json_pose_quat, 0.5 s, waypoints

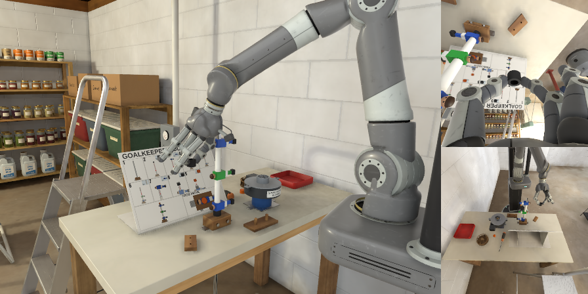R 600 109 290, 42 4 -90, 2 100 5, 22, tips 0 -25 175, 30 95 176, 0 21 177, -30 102 174. Base. Camera -67 818 546, 60 -77 -22, -78 -62 2
{"arm": {"position": [0.600, 0.109, 0.290], "rotation": [0.217, 0.013, 0.976, 0.023], "gripper": 0.022, "thumb": [0.000, -0.025, 0.175], "index": [0.030, 0.095, 0.176], "middle": [0.000, 0.021, 0.177], "ring": [-0.030, 0.102, 0.174]}, "base": [0.000, 0.000, 0.000]}

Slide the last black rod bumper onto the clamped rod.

{"arm": {"position": [0.605, 0.005, 0.417], "rotation": [0.214, 0.037, 0.976, 0.018], "gripper": 0.007, "thumb": [0.000, -0.004, 0.167], "middle": [0.000, -0.009, 0.163], "ring": [-0.030, 0.108, 0.170]}}
